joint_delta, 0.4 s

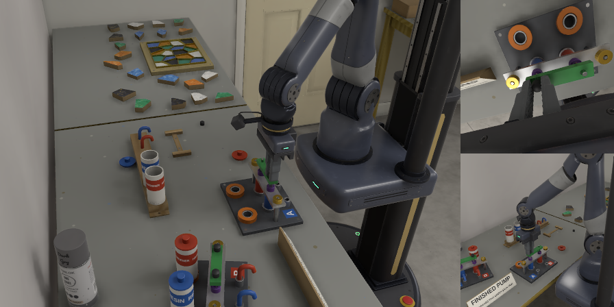R joints -28 15 115 0 50 28, 328 140 120, 1 0 -100, 0 -100 0, 14. Torso joints 420. Base. Camera 702 975 808, -25 -78 -57, -96 30 2

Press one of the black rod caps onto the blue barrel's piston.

R498501498498508503515 T499 B500500500
